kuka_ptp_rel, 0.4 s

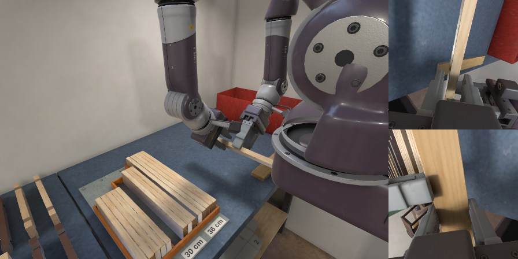R joints -6 21 60 104 103 46 -98, 292 -6 143, 1 71 -71, 0 -71 -71, 46. L joints -2 34 36 112 95 45 -94, 338 21 159, 1 -71 -71, 0 -71 71, 28. Torso joints 863. Base. Camera 31 448 456, 64 -63 -44, -71 -71 -2

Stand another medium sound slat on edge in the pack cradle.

R: GRIP(36.3)
L: PTP_REL {A1 0.07, A2 0.14, A3 0.03, A4 -0.12, A5 -0.06, A6 0.01, A7 -0.05}
L: GRIP(0.3)
